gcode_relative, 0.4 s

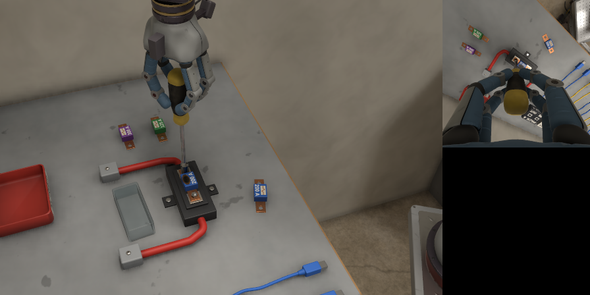R 847 -21 213, 0 0 -100, -94 34 0, 9, tips 18 -13 146, 18 12 147, -18 13 146, -18 -14 146. Base. Camera 643 572 715, 16 -69 -70, -97 -23 0

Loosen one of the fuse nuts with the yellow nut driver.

G91 G1 X0.0 Y-0.1 Z0.3 A0.0 B0.0 C3.9 S10.1
M100 (thumb) 0.5 -2.4 0.8
M100 (index) 0.0 1.9 -0.6
M100 (middle) 0.0 2.5 0.3
